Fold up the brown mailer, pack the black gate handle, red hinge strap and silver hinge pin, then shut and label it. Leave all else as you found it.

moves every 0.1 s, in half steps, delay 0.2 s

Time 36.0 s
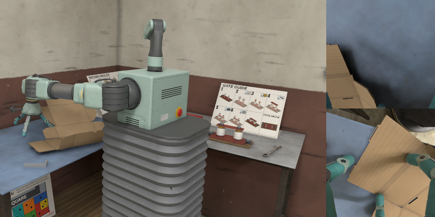C515 R444645665498600498432497427103t500440647i553527645m448528646e508575697 L340635614493600496409495541142t500609627i596444628m407448633e374567553

Rm500503502 L559460458486502517500m494492486
Ri497506503 L564464461480502526500m492491483
L565468464475502532500m491490481
Ri497507503 L566470469469502538500m493491483
L563474474466504543500m495492485
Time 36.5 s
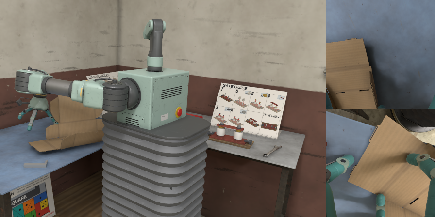C515 R444645665498600498432497427104t500440647i553528645m448530646e508575697 L350626605484598489409489540142t500609627i596444628m404447630e370558543

Ri496507502 L565478480462504545500m497493487
Ri496507502 L557484485465504544500m498495489
Ri496508502m499498502 L554490490466502543500m498497491
L545500494472502537500m498498491
Ri496508502m499497502 L538510494477500528500m498499492
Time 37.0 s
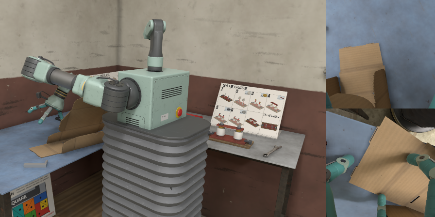C515 R444645666498600497432496427105t500440647i553529646m448533646e508575697 L362620599455583468415472545142t500609627i596444628m398439621e375547554

L526526494483502518500m499498492e523524548
Ri496508501m499496501 L515542495m499497492e514536536
L507546492m500496492
Ri496508501m500495501 L503542490m500495491
Ri496509501m500495501 L497522489488504500500m500494491
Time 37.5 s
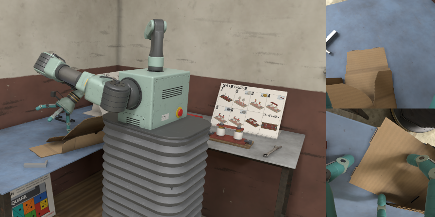C515 R444645666497600497433496426105t500440647i552529647m448533647e508575697 L369620599441570459421462547142t500609627i596444628m396443621e381546565

Rm500494501 L489498491490506497500m500494491
L472490496499506486500m501493491
Rm501493501 L455490502512508472500m502494492
Rm500492501 L443504506524506458500m502495493
Ri496509501 L438520511533504452500m501497493
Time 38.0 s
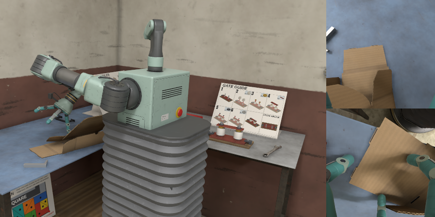C515 R444645665498600497433496426106t500440647i553529646m448533646e507575697 L367621598446574461418465546142t500609627i596444628m396441619e379547561

Rm501491502 L441528514534502453500m500498493
Ri495510502 L448530518532502456500m500499493
Rt500501500m501491502 L456528521528502463500m500499493
Rm501490502 L463526520524500470500m499499493
R504514500i496511501m502490501 L467524520517500478500m499500493
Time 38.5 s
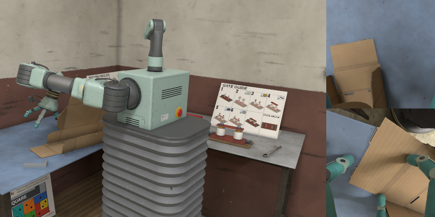C515 R444645665498600497433497426105t500440647i552529646m447532646e507575697 L356625601473594480411484543142t500609627i596444628m398437619e371554544

R504486500 L469522521513500485500m499500493
R503476499m502490501 L476516521m502506503
R501474498i499503500m503493501 L487506511505500496500m506506507
Ri503493500m501503500 Lm505507507
Ri503492499m500507499 L503496495m502504503
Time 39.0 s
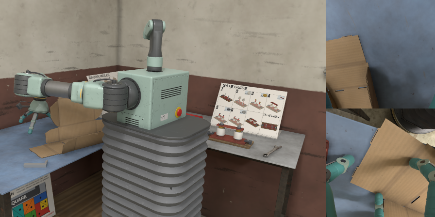C515 R444644666500600498432499426104t500440647i549539647m448524647e507574697 L349631606490599492409494541142t500609627i596444628m399437620e370562542

R503496495i503493499 Lm500502500
Rm499504499
Lm498498497
Lm497498496
R499498497
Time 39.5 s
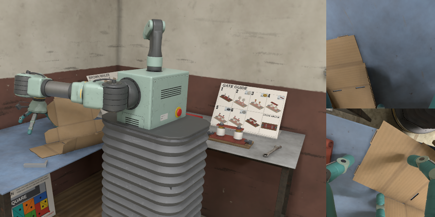C515 R445642665500600500432500427103t500440647i552530647m449529647e506572697 L349631606490599493409494541142t500609627i596444628m407447633e370562542

R500498496 L502498497
hold
hold
hold
R469492457500486500500t500496500i503502500m496502500e448496491 L499502495500498500500t500494504i494503504m502501499
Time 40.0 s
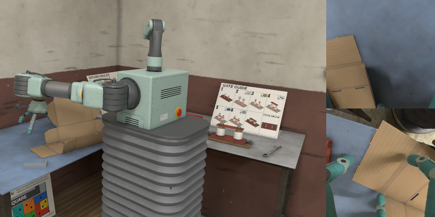C515 R444642665500600500432500427104t500440647i552530647m448530646e506572697 L349631606490599493409494541142t500609627i596444628m408447633e370562542

R440486417500476500500e400496477 L498506492501496498500t500488510i488507509m508504504
R413484383500492500500m497502500e363504462 L496508491503494499500t500489509
R407488377500522500500e360512451 L494508490503494499500t500488510i491506507m507504504
R404494378500546500500e360524438 L494510490503494499500t500488508i493504505m509505506
R409494382502552501500 L499508490t500488507i488507508m511507508
R422494399501544503500 L499506490501494498500t500489506i488507508m510506507
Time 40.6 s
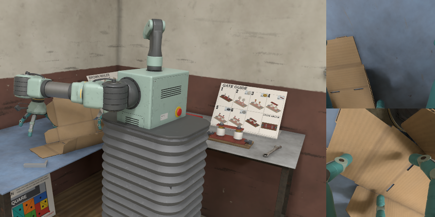C515 R432641649500600500434500425111t500437647i555532647m445532647e487573692 L348633605491599493408494538142t500597637i584451637m416451637e370564541

R441496422499532502500 L501508491501494498500t500492504i489506506m509505505
R466498455499518502500 L498508492501494498500t500494502i490506503m509505503
L498508492503494499500t500495501i494504501m508505502
R499498495 L498506492503494499500t500495500i496502500
L500508493503494499500t500494500i497502500m504502500
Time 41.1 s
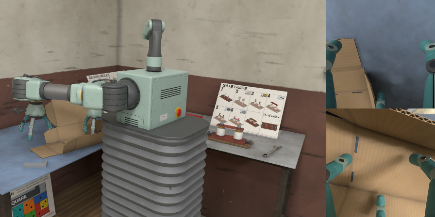C515 R416640630500600500415500447111t500437647i555532647m445532647e466577679 L347635604492600494406495534142t500580647i569460647m430460646e369565540

L500508493501494498500t500495502i486508502m513507502
L500508493501494498500t500501500i499501500m501500500
L498508492501494498500t500494501i491505501m509505501
L498508492501494498500t500499499i506497499m495497499
L498508492501494498500t500500499i505497499
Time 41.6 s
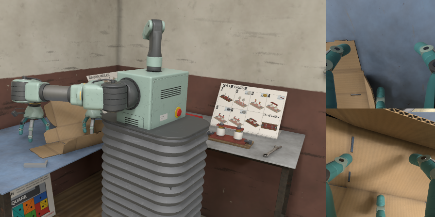C515 R416640629500600500415500448111t500437647i555532647m445532647e465577679 L346637602494600495405496530122t500574648i558467648m442466648e369567538

L498506492501494498500
L498506492503494499500
L498508492503494499500
L498508492503494499500
L500508493501494498500
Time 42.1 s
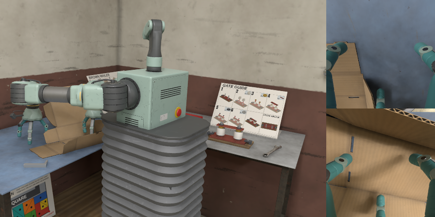C515 R416640629500600500415500447111t500437647i555532647m445532647e465577679 L345639601495600495403497526129t500573647i563464647m437464647e369569537

L500508493501494498500
L500508493501494498500
hold
hold
hold
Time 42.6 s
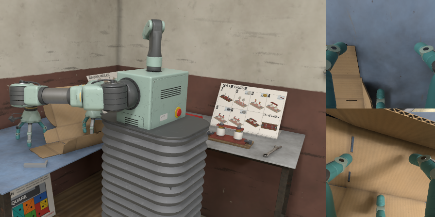C515 R416640629500600500415500447111t500437647i555532647m445532647e465577679 L344642599497600497402498521129t500573647i563464647m437464647e369571535

hold
hold
L503496499
R504496500 L504494500
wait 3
R504518500
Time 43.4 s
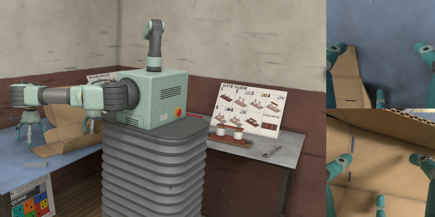C515 R416640629500600500415500447111t500437647i555532647m445532647e465577679 L344642599497600497402498521129t500573647i563464647m437464647e368571535

R504538500500502500500 L503498499
R504552500 L497502505
R504550500 L495504509500498500500
R503534499 L507500495
L526494476
Ri500501501 L539488456500496500500
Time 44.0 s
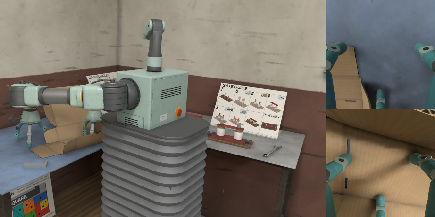C515 R416645629499600500414499448111t500436647i556531646m445531646e466581679 L344642600497600497402498520129t500573647i563464647m437464647e369571536

L548484449500494500500
Rm500502501 L560478449500486500500
L573472454498480499500
Ri500502502 L585468469498476499500m500499499
Ri499503502 L590472485499476497500
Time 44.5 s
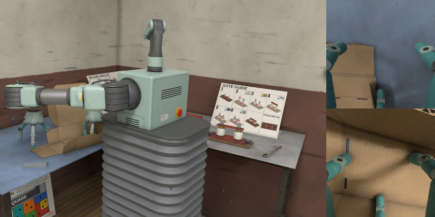C515 R416645629499600500414499448112t500435646i556531646m445531646e466581679 L352640592497600497401497516130t500573647i563464647m437464647e367570526

Rm500503501 L590480504501476498500
L586490522501476498500m499497499
Ri500504502 L577494542498476499500
Rm500504501 L561498558498476499500
Rt500502501 L543504562498482499500m498497499
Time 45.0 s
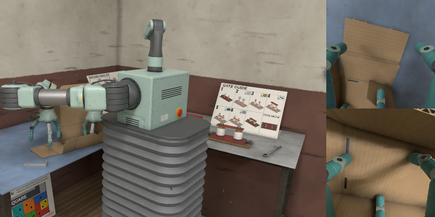C515 R416645629499600499414499448112t500435646i556531646m445531646e466581679 L370635589498600497400497498129t500573647i563464647m438465647e367569521

Rm499504501 L528516560500488500500
L511530562
Ri500504500m499504501 L497538565
L492530551m498500500
Ri500505500 L496512523
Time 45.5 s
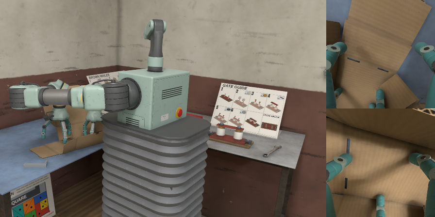C515 R416645629499600499414499448111t500436647i555531647m445532647e466581679 L379637601498600496401498485130t500573647i563464647m438462646e369573534

L503486479m498501500
L505466443
L488460421500506500500m498501500
L466464418500514500500
L439478430498522499500m500501500
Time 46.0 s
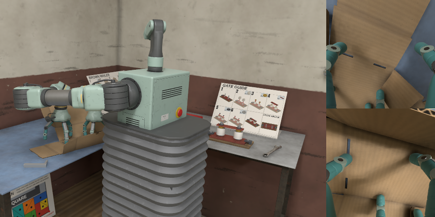C515 R416645629499600500414499448111t500436647i556532647m445532647e466581679 L379639604498600496401498485130t500573647i563464647m436462646e369574537

Rt500500501m498504500 L422486439498528499500m501501501
L424484428498532499500
L439476407500536500500m501500500
L475476384500530500500
L511484377
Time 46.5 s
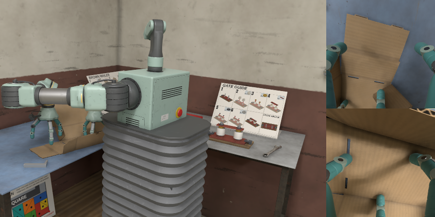C515 R416645629499600500414499448111t500436647i556532647m445532647e466581679 L367634588498600496400498501130t500573647i563464647m436463647e367568521

L554500379500500500500
Ri500505500 L585514385500486500500
L607524395498480499500
Ri500506500 L612534415498482499500
Rm498505499 L591546474498506499500
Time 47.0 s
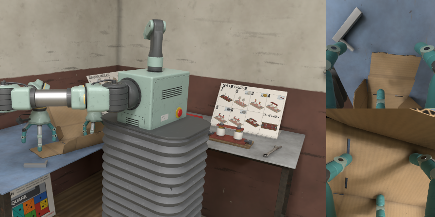C515 R416645629499600500414499448111t500436647i555532647m445531647e466581679 L371632563497600497401497511130t500573647i563464647m436463647e370566495

L556554535498530499500
Rt500500499 L501534570499534497500
Rt500500499i500506501 L455508573498522499500
L437484570500510500500
Rt500500501m499503501 L442478573500508500500
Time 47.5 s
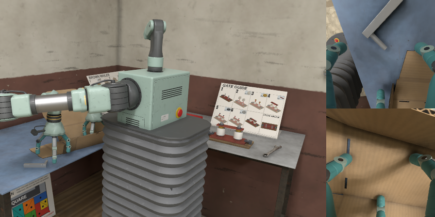C515 R416645629500600500415500448113t500436647i555532646m444533646e466581679 L387641558497600497402497517130t500573647i563464647m436463646e371572494

L462480577500508500500
Rm500502501 L480482583500510500500
L503488583500510500500m499501500
Rm500502501 L520494581502508501500
Rt500500501 L540500571502508501500m498501500
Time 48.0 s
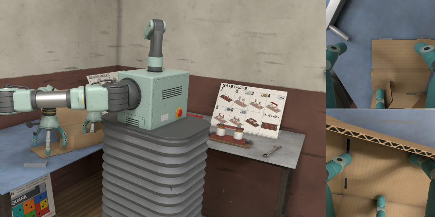C515 R416645629500600499415499448113t500436646i555532646m444533646e466581679 L377638574497600496403498525129t500573647i563464647m438463647e368570508

L554504559500508500500
R504532500501500498500 L557508542m497500500
Rm501501501 L558512527500504500500m498500499
Ri500507501 L565518508m498499499
Rt500500501 L573522494
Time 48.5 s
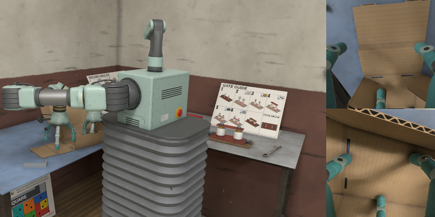C515 R416645629500600500415499448113t500436647i555532646m444533646e466581679 L384638588497600497405498531129t500573647i563464647m437465647e367571524

L556518491
Ri501507501 L526508494
L475492504m499498500
Rm502500501 L439482506
L414476497500498500500m501497500
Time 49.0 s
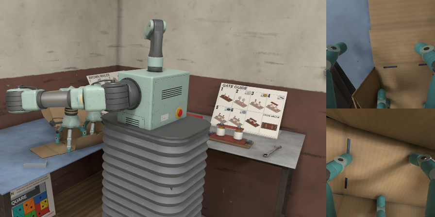C515 R416645629500600499415500448113t500436647i555532647m444533646e466581679 L396641589496600497405497532130t500573647i563464647m435466647e368575528

L415478476500494500500
Ri501507500m502499502 L425482450500492500500m502500500
L443488435500492500500
Rt500499500 L466494448500494500500
Rt500501500i500504500m502499501 L485496470
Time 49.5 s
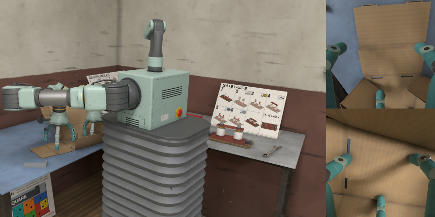C515 R416645629500600499415499448112t500436647i555532647m444533647e466581679 L381637586497600497404498529130t500573647i563464647m436462646e367570520

Rt500507500i492497501m509495501
Rt500514500i485492500m517490500
Rt500516500i482490500m519489500
Rt500512501i486493501m515491501
Rt500508501i489495501m510495501
